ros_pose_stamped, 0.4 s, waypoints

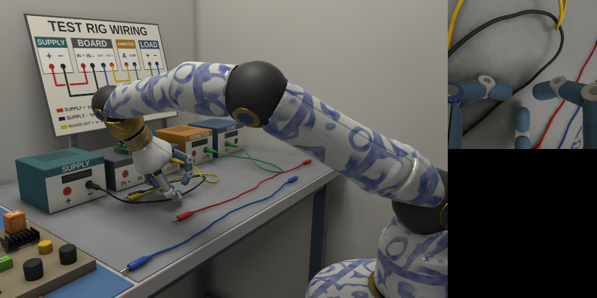R 531 164 21, -8 -56 -83, -91 -29 29, 26, tips 0 -21 132, 18 11 133, -19 11 132. Base. Camera -138 631 323, 72 -65 -25, -67 -74 0
pose: {position: {x: 0.5307, y: 0.1644, z: 0.0208}, orientation: {x: 0.794, y: -0.532, z: 0.125, w: 0.265}}
gripper: {position: 0.0264}
thumb: {thumb_x: 0.0000, thumb_y: -0.0210, thumb_z: 0.1324}
index: {index_x: 0.0180, index_y: 0.0110, index_z: 0.1330}
middle: {middle_x: -0.0186, middle_y: 0.0108, middle_z: 0.1323}
base: {forward: 0.0000, left: 0.0000, turn_left: 0.000}

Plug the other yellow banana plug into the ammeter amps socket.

pose: {position: {x: 0.5296, y: 0.1538, z: 0.0055}, orientation: {x: 0.783, y: -0.549, z: 0.121, w: 0.266}}
index: {index_x: 0.0179, index_y: 0.0109, index_z: 0.1331}
middle: {middle_x: -0.0188, middle_y: 0.0108, middle_z: 0.1325}
base: {forward: 0.0001, left: 0.0000, turn_left: 0.000}
